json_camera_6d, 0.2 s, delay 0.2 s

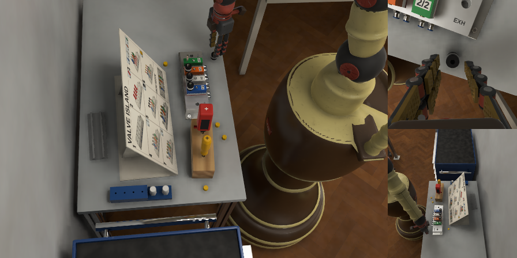R 84 -311 1539, -7 46 89, -47 -80 38, 38. Base. Camera 1280, 7 -46 -89
{"arm": {"position": [0.084, -0.311, 1.539], "rotation": [-0.880, 0.389, -0.271, -0.469, -0.798, 0.378], "gripper": 0.038}, "base": [0.000, 0.000, 0.000]}

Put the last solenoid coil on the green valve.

{"arm": {"position": [0.080, -0.298, 1.568], "rotation": [-0.880, 0.391, -0.271, -0.471, -0.798, 0.377], "gripper": 0.038}, "base": [0.000, 0.000, 0.000]}
